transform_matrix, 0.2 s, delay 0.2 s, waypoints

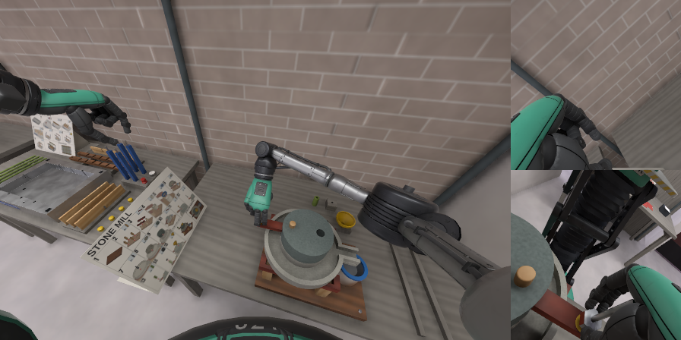R 399 -26 295, -3 -1 -100, -96 26 2, 19, tips 15 30 124, 24 63 125, 5 64 125, -11 43 56, -22 42 51. L 448 330 579, 23 -11 -97, -88 41 -26, 13, tips 15 -27 124, 15 -68 125, 7 -43 74, -10 -40 66, -22 -39 59. Base. Head 0 42. Camera 84 0 792, 74 0 -67, 0 -100 0
right matrix: -0.262 -0.965 -0.026 0.399 -0.965 0.263 -0.006 -0.026 0.012 0.024 -1.000 0.295; gripper: 0.019; thumb: 0.015 0.030 0.124; index: 0.024 0.063 0.125; middle: 0.005 0.064 0.125; ring: -0.011 0.043 0.056; little: -0.022 0.042 0.051
left matrix: -0.423 -0.876 0.233 0.448 -0.906 0.409 -0.108 0.330 0.000 -0.257 -0.966 0.579; gripper: 0.013; thumb: 0.015 -0.027 0.124; index: 0.015 -0.068 0.125; middle: 0.007 -0.043 0.074; ring: -0.010 -0.040 0.066; little: -0.022 -0.039 0.059
base: 0.000 0.000 0.000
head: -0.001 0.734

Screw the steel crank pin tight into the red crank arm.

right matrix: -0.263 -0.965 -0.025 0.399 -0.965 0.263 -0.005 -0.026 0.012 0.023 -1.000 0.288; gripper: 0.005; thumb: 0.016 0.047 0.119; index: 0.023 0.056 0.123; middle: 0.006 0.054 0.121; ring: -0.010 0.042 0.056; little: -0.021 0.041 0.051
left matrix: -0.425 -0.874 0.234 0.448 -0.905 0.411 -0.107 0.330 -0.003 -0.257 -0.966 0.578; gripper: 0.014; little: -0.021 -0.039 0.059
head: 0.002 0.734
